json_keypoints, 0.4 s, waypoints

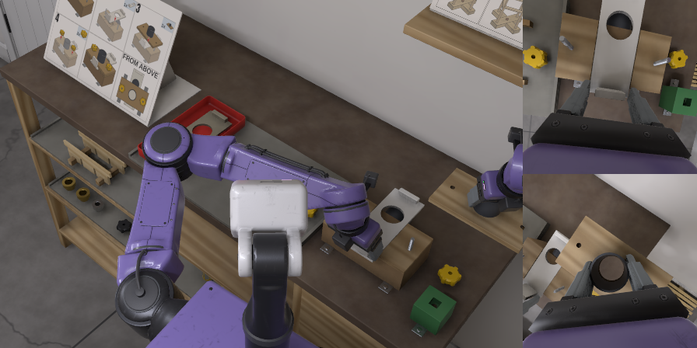R 664 -105 165, 35 30 -89, 65 -76 0, 58. L 473 68 89, 39 -4 -92, -9 -100 0, 68. Base. Camera -339 -262 1199, 56 39 -73, 58 -81 1
{"right": {"points": [621.1, -140.9, 271.6, 638.5, -75.8, 165.0, 688.6, -135.1, 165.2]}, "left": {"points": [426.3, 72.2, 199.5, 468.8, 24.0, 89.0, 477.1, 111.7, 89.1]}, "base": [0.0, 0.0, 0.000]}

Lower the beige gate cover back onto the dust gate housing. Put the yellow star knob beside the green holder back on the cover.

{"right": {"points": [620.8, -141.1, 272.2, 641.4, -79.7, 165.7, 685.1, -131.3, 165.9]}, "left": {"points": [431.3, 90.9, 244.6, 474.5, 42.8, 134.3, 473.9, 130.9, 130.9]}}
